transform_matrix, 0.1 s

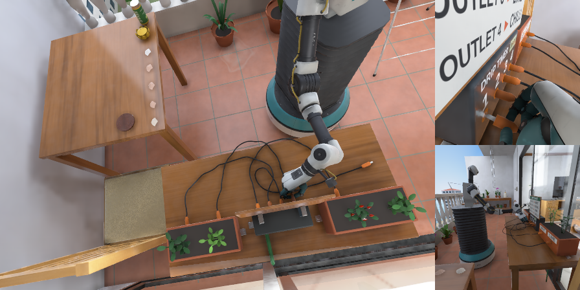R 589 -566 33, 44 -24 -86, -30 -95 11, 1, tips 18 35 106, 18 58 108, 6 45 63, -10 42 56, -22 42 51. Base. Camera 632 -730 1020, -36 0 -93, 44 88 -17
matrix: 0.845 -0.301 0.443 0.589 -0.212 -0.948 -0.239 -0.566 0.492 0.108 -0.864 0.033; gripper: 0.001; thumb: 0.018 0.035 0.106; index: 0.018 0.058 0.108; middle: 0.006 0.045 0.063; ring: -0.010 0.042 0.056; little: -0.022 0.042 0.051
base: 0.000 0.000 0.000

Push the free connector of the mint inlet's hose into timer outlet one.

matrix: 0.845 -0.303 0.442 0.594 -0.213 -0.947 -0.241 -0.568 0.491 0.109 -0.864 0.034; gripper: 0.000; thumb: 0.022 0.059 0.089; index: 0.024 0.034 0.090; little: -0.021 0.041 0.052
